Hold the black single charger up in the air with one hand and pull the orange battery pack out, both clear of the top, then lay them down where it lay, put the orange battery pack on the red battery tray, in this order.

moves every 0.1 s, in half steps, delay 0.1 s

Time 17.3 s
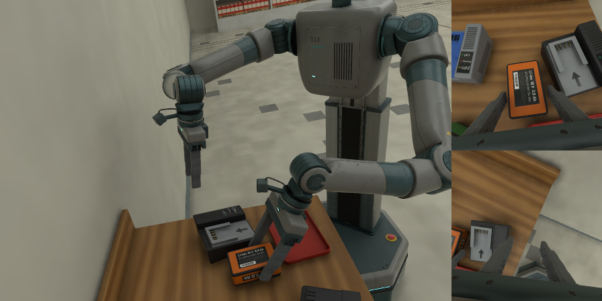C530 R452637448484598493465501594061e444589534 L491666393448585491482500598092e606632419

hold
L501498501500500500460
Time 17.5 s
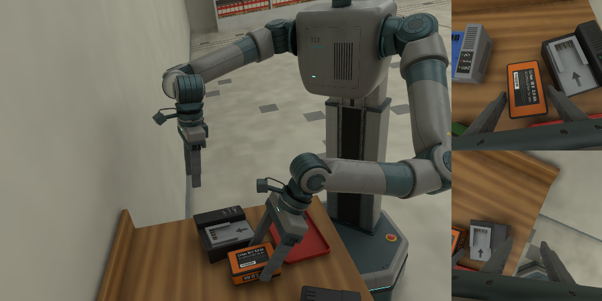C530 R452638448484598493465501594061e443589534 L491667393448585491482500598092e606632419

L503498503500500500460
L503498503500500500460
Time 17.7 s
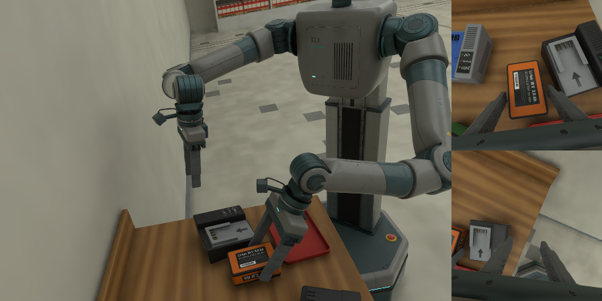C530 R452638448484599493465501594061e443589534 L491667393448585491482500598090e606632419

L501498501499500501490
L501498501500500500490
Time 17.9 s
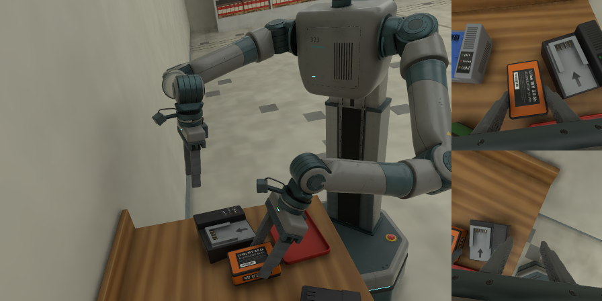C530 R452638448484599493465501594061e443589534 L491667393448585491482500598075e606632419

L501498501500500500490
L501492501
L501470501
L501442501
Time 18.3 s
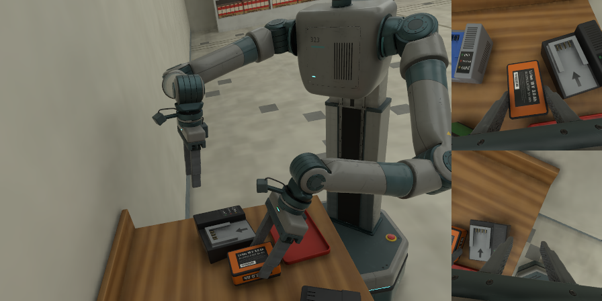C530 R452638448484599493465501594061e443589534 L491667393448585491482500598075e606632419

L502412504500496503500
L508398510500490503500e485468487
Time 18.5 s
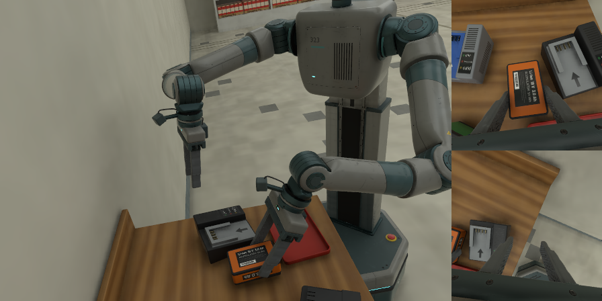C530 R452638448484599493465501594061e443589534 L491664393449585491482500598075e606630418

L514414518499476501500
L520440523499464501500
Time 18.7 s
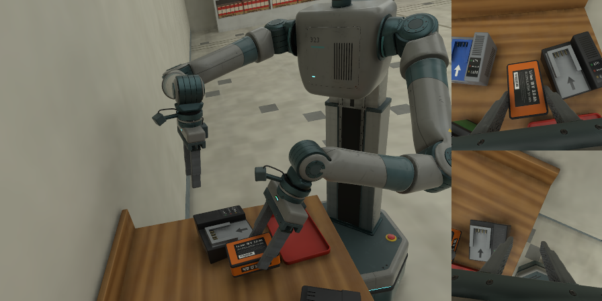C530 R452638448484599493465501594061e443589534 L492657393449585490480500598075e605628417

L523470529500454500500
L526486531501450501500
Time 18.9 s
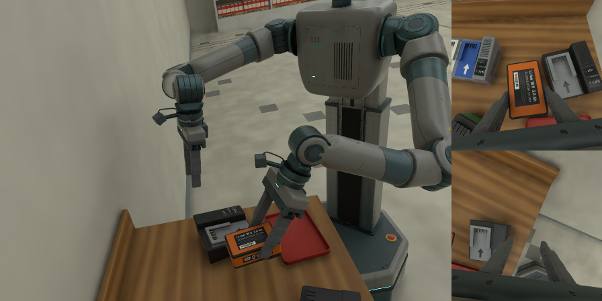C530 R452637448484599493465501594061e443588534 L493651395450585485472500596075e604627417

L527496533501450501500
L529500534499450501500
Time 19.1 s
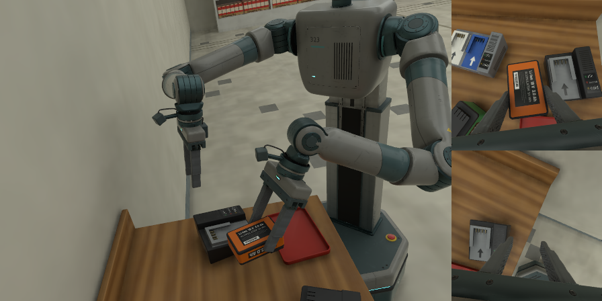C530 R452638448484599493465501594061e443588534 L495650397452585478459500591075e604628417

L528502531499450501500e486510509
L530502533500450500500e490490496
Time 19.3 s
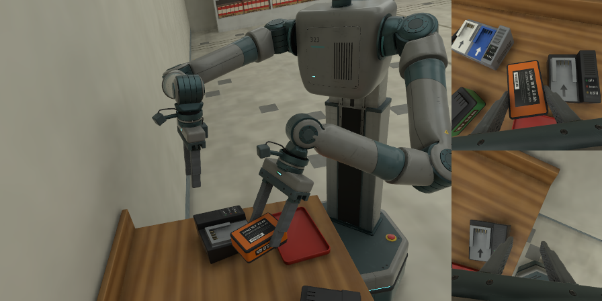C530 R452638448484599493465501594061e443588534 L497650399455585472446500584075e603630419

L530502533500448500500e491472486
L531502534500450500500e488460481
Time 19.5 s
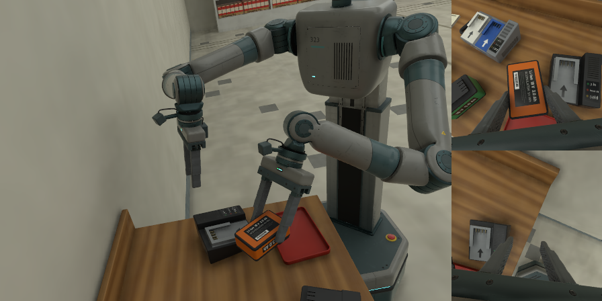C530 R452638448484599493465501594061e443589534 L499650401460585466435500576075e602631419

L530502533500448500500e482456481
L531502534500450500500e478454483
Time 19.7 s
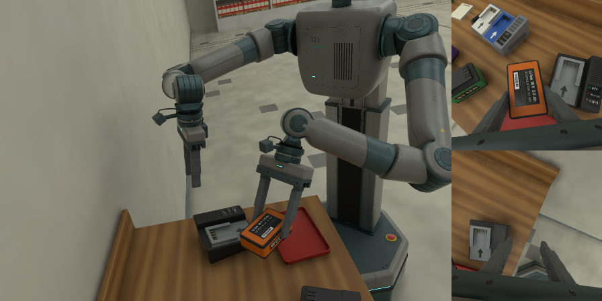C530 R452638448484599493465501594061e443588534 L501651404465585460425500566075e602628418

L531502534500450500500e472452486
L533500535500450500500e467452489
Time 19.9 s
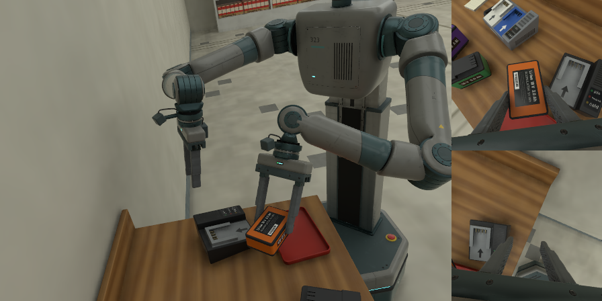C530 R452638448484599493465501594061e443589534 L504652406471585456416500554075e600624416

L533502535500448500500e466452490
L533502535500448500500e464454492
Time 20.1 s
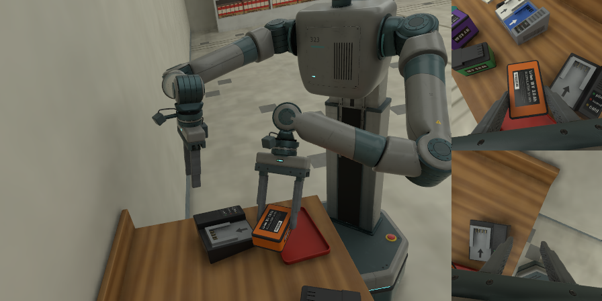C530 R452638448484599493465501594061e443588534 L506652409478585452409500542075e598620415

L532502537500448500500e459452495
L532500537500450500500e460452496
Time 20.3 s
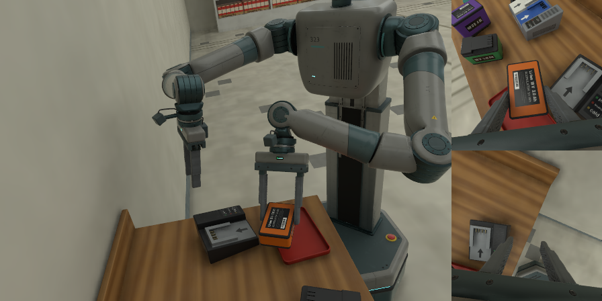C530 R452638448484599493465501594061e443588534 L509653412485585450404500529075e595617415

L532500537500450500500e459442495
L532502537500450500500e460430493
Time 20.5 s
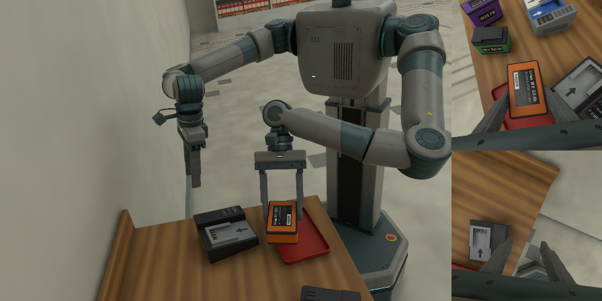C530 R452638448484599493465501594061e443589534 L511653414492585448401500515075e592613414

L532502537500452500500e460424493
L530500533500456500500e462432498
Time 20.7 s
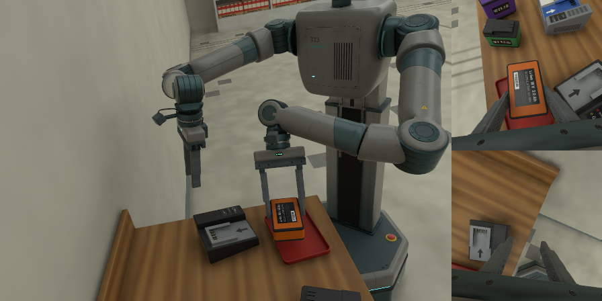C530 R452638448484599493465501594061e443589534 L514654417499585448400500501075e589608414

L522498523500470500500e473454500
L512496514500482500500e486476501
